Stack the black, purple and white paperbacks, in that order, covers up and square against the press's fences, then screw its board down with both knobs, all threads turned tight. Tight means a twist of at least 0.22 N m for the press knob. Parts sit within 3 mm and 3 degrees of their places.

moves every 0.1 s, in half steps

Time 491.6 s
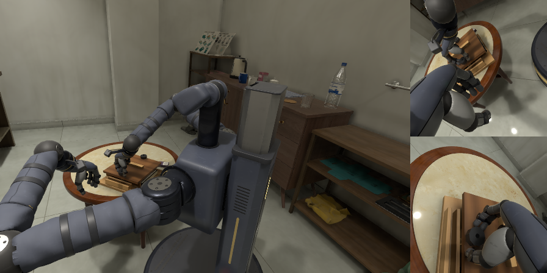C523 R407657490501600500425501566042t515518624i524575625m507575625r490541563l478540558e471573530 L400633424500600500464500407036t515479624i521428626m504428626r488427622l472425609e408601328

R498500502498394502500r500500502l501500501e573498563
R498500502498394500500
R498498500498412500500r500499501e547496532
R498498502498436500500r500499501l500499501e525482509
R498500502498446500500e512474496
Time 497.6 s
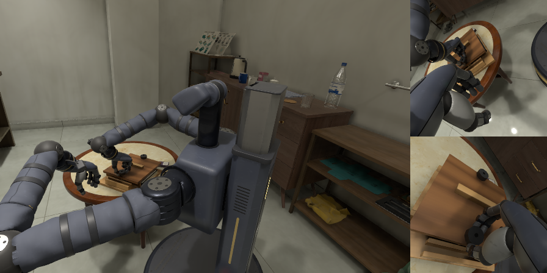C523 R408657490501600500556500583027t517526624i523570625m506566624r490543556l478542551e454584511 L400633424500600500464500407036t515479624i521428626m504428626r488427622l472425609e408601328

Rt501512497i499493498m500497499
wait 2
R500500500t501508498i500495499m500498499
R502500500500502500500t500502500i500499500m500499500
Rt500499500i500501500m500501500
R500500500500496500500t500498500i500502500m500502500
R500500500500486500500t500497500i500504500m500504500
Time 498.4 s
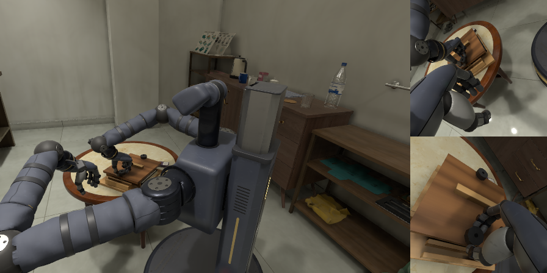C523 R408657490500600500556500583031t517524625i523572625m506568624r490543556l478542551e454584511 L400633424500600500464500407036t515479624i521428626m504428626r488427622l472425609e408601328

R498500502500472500500t500494500i500505500m500506500r500499501l500500501
R498500502500442500500t499495500m500506501r500498504l500498504
R500498502500412500500i500501500r500499503l500499503e526464531
R500498502498396502500t499499500r500499506l501498505
R500498502498394502500t499500500l500500503e543466551
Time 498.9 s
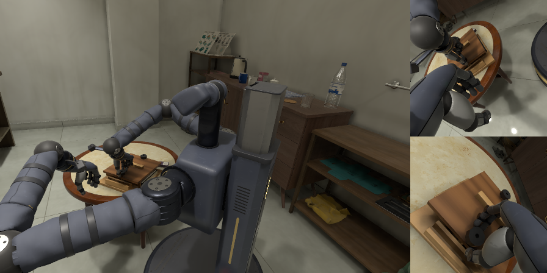C523 R407657490500600500497500600042t516518625i523576625m506575625r490541560l478540555e459578517 L400633424500600500464500407036t515479624i521428626m504428626r488427622l472425609e408601328

R500500502500394500500l500500503
R500500502500394500500t499500500r500500502l500500502e556478561
R500500502498394500500r500500502
R500498500498396500500r500500502e569494566
R498500500498396500500l501500501e570498561
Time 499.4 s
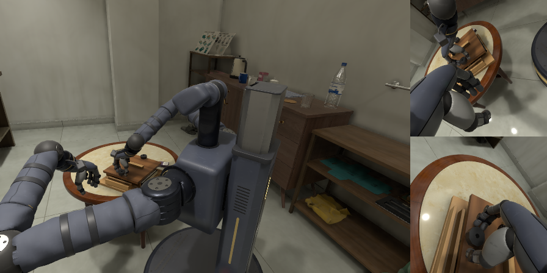C523 R407657490501600500414501551042t515518625i523575625m506575625r490541565l478540558e475573534 L400633424500600500464500407036t515479624i521428626m504428626r488427622l472425609e408601328

R498500502498398502500r500499501
R498498502498414502500l500499501e549496534
R498500502498432500500l500499501e528480511
R498500500498440500500e512472496
R498500502498444500500
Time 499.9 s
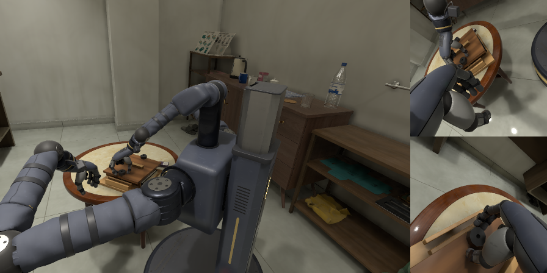C523 R407658490501600501403501476042t515518625i523575625m506575625r490540566l479539560e485570540 L400633424500600500464500407036t515479624i521428626m504428626r488427622l472425609e408601328

R496498502498448500500e509510511
R496498501498450500500e514558530
R498500500500452500500e515584536
R500500502500450500500e512592531
R500500500500436500500e503604520
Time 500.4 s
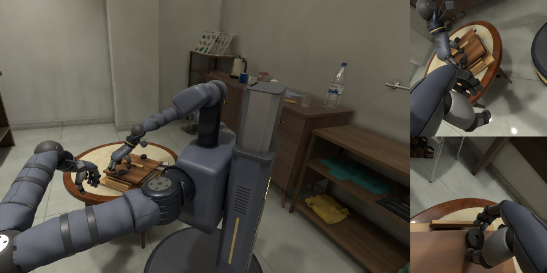C523 R407657490501600500424501435042t515518625i523575625m506575625r490540566l479539560e488584546 L400633424500600500464500407036t515479624i521428626m504428626r488427622l472425609e408601328

R500500500498424502500e484610504
R500500500498414500500e468588484
R500500500500402500500
R500500498500394502500
R499500496498394502500
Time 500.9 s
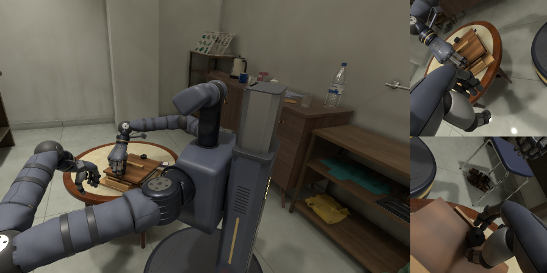C523 R407657490500600500498500400042t515518625i523575625m506575625r490540566l479539560e477605540 L400633424500600500464500407036t515479624i521428626m504428626r488427622l472425609e408601328

R500500498500394500500t500508500i500493500m500493500e418496426
R500500498502392500500t500503500i500497500m500498500
R498498498502410502500t500508499i500497500m500497499r500500499l500500499
R498498498502450500500t501514497i500496499m500495498r500500497l501500497
R500498500504480499500t501521494i499492498m500491497
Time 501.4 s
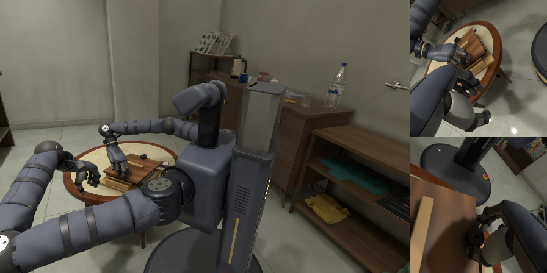C523 R407657490501600498571498430032t516523624i523571625m506570624r490540565l479539559e461605524 L400633424500600500464500407036t515479624i521428626m504428626r488427622l472425609e408601328

R500498498504492501500t501519495m500493498r500500497l501501497
Rt501520495i499493499m500493499r500500497l501500497
R500498498502502500500l500500498
R500498498502524500500r500500497l500500498
R500498498504560499500m500494498r500500497l500500498e538494545
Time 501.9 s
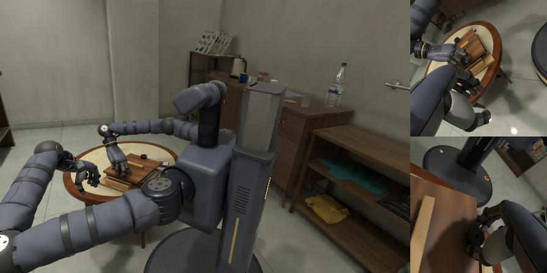C523 R407657490501600499569498427028t516524624i523568625m506567625r490540560l479539555e461605524 L400633424500600500464500407036t515479624i521428626m504428626r488427622l472425609e408601328

R500498500504588501500t500520494l500501498
R498498500502602500500
R498498500502606500500r500501498l500501499e578498571
R498498500502604500500
R500498500502600502500e569474552
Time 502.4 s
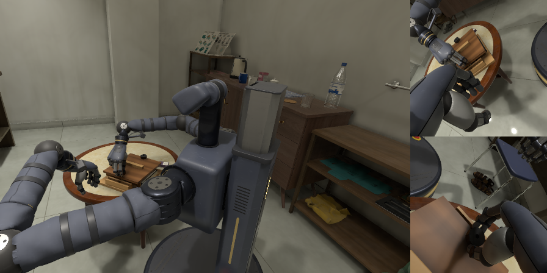C523 R407657490501600500485501401028t515525624i523568625m506568624r491540557l479540552e480604542 L400633424500600500464500407036t515479624i521428626m504428626r488427622l472425609e408600328

R500498500500594502500t502519494m500493497r499502499l500501499
R500498500500588502500e544446525
R500498500500578500500
R500498500500568500500
R500500500500566500500
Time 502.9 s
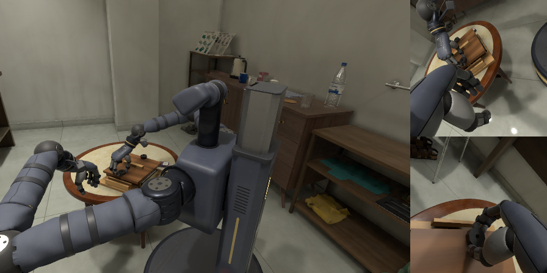C523 R407657490500600500420500440028t515525624i523569625m506568624r490542556l478541551e490592548 L400633424500600500464500407036t515479624i521428626m504428626r488427622l472425609e408601328

R500500500502568498500e502498502
R500500500502572498500e496544502
R500500502500576500500t503518495i499493498r500501499e488558500 Le500500500
R500500502502588500500
R500500500502600498500
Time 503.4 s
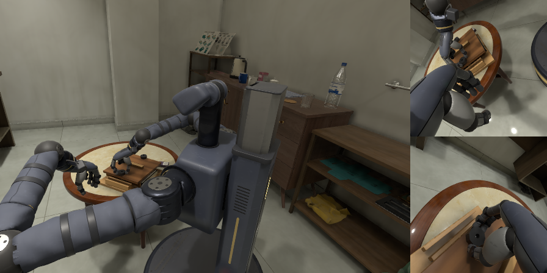C523 R407657490500600500400500505028t516526624i523569625m506568624r490543556l478541551e488599547 L401633424500600500464500407036t515479624i521428626m504428626r488427622l472425609e408601328

R500500500502604498500
R502500500502598498500
R502500500502562500500
hold
hold
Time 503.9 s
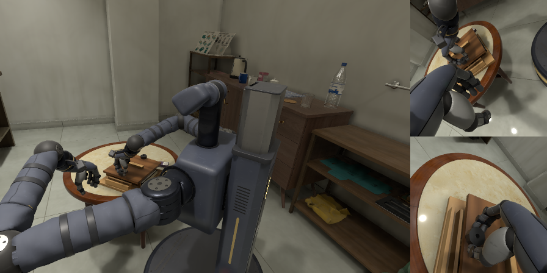C523 R407657490499600500424499565028t515526624i523569625m506568624r490543556l478541551e475602539 L400633424500600500464500407036t515479624i521428626m504428626r488427622l472425609e408601328

hold
R500498502500524498500
R500498502500546498500
R502500500500554498500
R502500500500554498500t503519495e465492466
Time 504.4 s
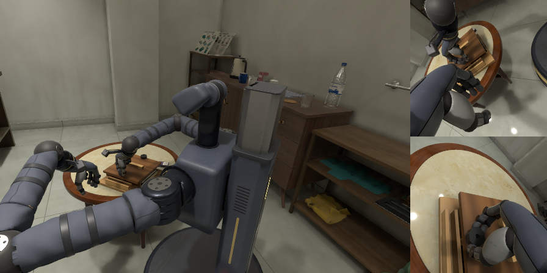C523 R407657490500600500444500583028t515525624i524569625m506568624r490543556l478541551e470604534 L400633424500600500464500407036t515479624i521428626m504428626r488427622l472425609e408601328

R502500500500554498500e463470462
R502500500502554498500e465462462 Le500504500
R502500500502554498500e469464462 Le500506500
R502500500500554500500t506518495i498491498e473464463
R500498500500554500500e475468463
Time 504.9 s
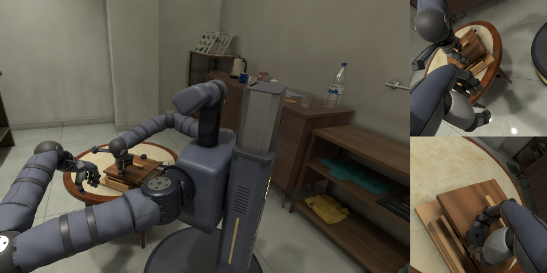C523 R408658490500600500492500600027t513526624i524569625m506568624r490543556l478541551e461595524 L400633424500600500464500407036t515479624i521428626m504428626r488427622l472425609e408601328

R500498500500550498500e477474465
R500498500500532500500
Rt510518495
hold
hold
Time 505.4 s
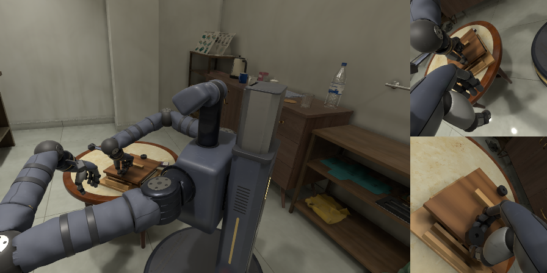C523 R408658490500600500515500599027t512527624i524569625m506568624r490543556l478541551e458592520 L400633424500600500464500407036t515479624i521428626m504428626r488427622l472425609e408601328

R500498500500524500500t512518495e492482483
R500498500500544500500e486474472
R498498498500534500500
R498498500t514518495
hold
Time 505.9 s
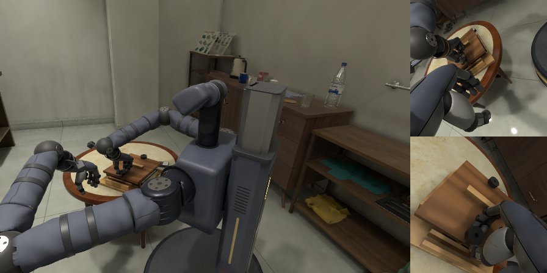C523 R408658490501600500535500594026t512527624i524569625m506567624r490543556l478541551e456589516 L400633424500600500464500407036t515479624i521428626m504428626r488427622l472425609e408601328

hold
Rt510513497i498493498m500495499
Rt504504499i499497499m500498499
Rt500499500i500501500m500501500
Rt500498500i500502500m500502500
Rt501497500i500503500m500503500
Rt501496500i500504500m500504500
Rt503493500i500505500m500507500r500498504l500499502
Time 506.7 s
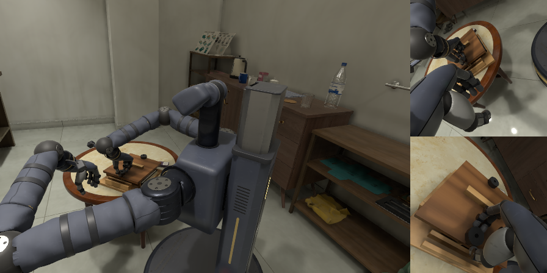C523 R408657490500600500536500593034t511523624i524573625m506570624r490543556l478541551e456589516 L400633424500600500464500407036t515479624i521428626m504428626r488427622l472425609e408601328

Ri500503500m500505501r500499503l501498505
Rt503496500r500498507l500499504
Rt502499501m500501501r500499504
Rl500500502
Rr500500502
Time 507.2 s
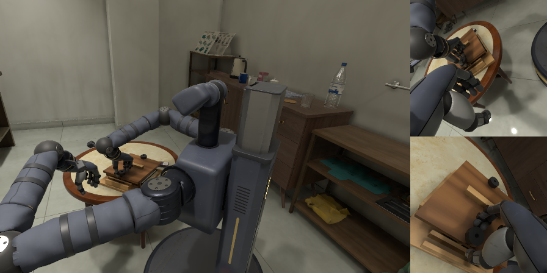C523 R408657490500600500536500593043t515517625i524576625m506576625r490540563l478540557e456589516 L400633424500600500464500407036t515479624i521428626m504428626r488427622l472425609e408601328

Rr500500502
Rr500500502l500500502
Rr500500502
R500494500r500500502e499488496
R500470500l501500501e501460490
R502442498e508428487
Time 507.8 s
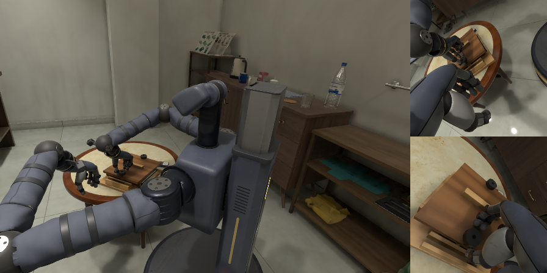C523 R407653490500600500536500593043t515518625i524576625m506576625r490540566l478540559e456585515 L400633424500600500464500407036t515479624i521428626m504428626r488427622l472425609e408601328

R515422492e516408484
R530414484l500499501e524404483
R542414478e532406484
R548418478e535420487
R544428478e536428485
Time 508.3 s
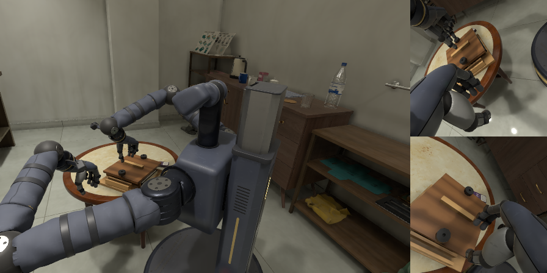C523 R417631485500600500536500593043t515518625i524576625m506576625r490540566l478539560e463560511 L400633424500600500464500407036t515479624i521428626m504428626r488427622l472425609e408601328

R536442481e530442484
R521466489e517468492
hold
hold
R500500500
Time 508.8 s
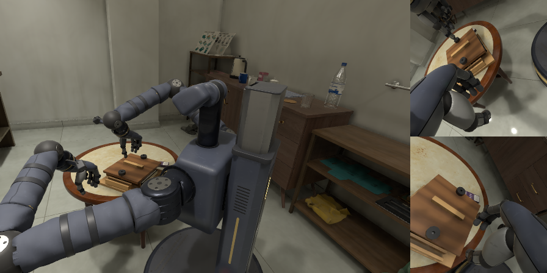C523 R421625483500600500536500593043t515518625i524576625m506576625r490540566l478539560e468552509 L400633424500600500464500407036t515479624i521428626m504428626r488427622l472425609e408601328

hold
hold
hold
hold
hold
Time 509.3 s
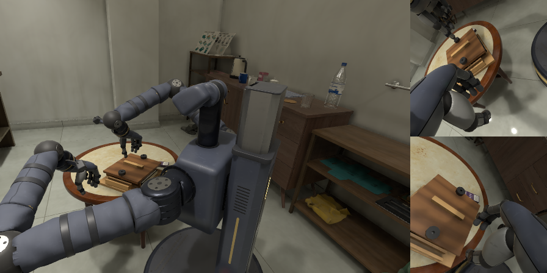C523 R421625483500600500536500593043t515518625i524576625m506576625r490540566l478539560e468552509 L400633424500600500464500407036t515479624i521428626m504428626r488427622l472425609e408601328

hold
hold
hold
hold
hold
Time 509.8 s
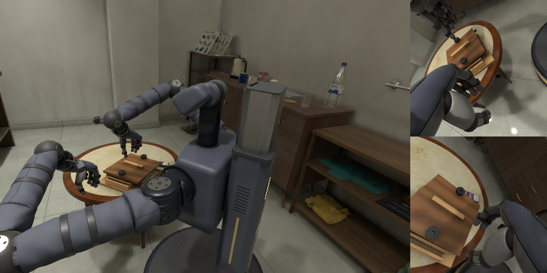C523 R421625483500600500536500593043t515518625i524576625m506576625r490540566l478539560e468552509 L400633424500600500464500407036t515479624i521428626m504428626r488427622l472425609e408601328

done
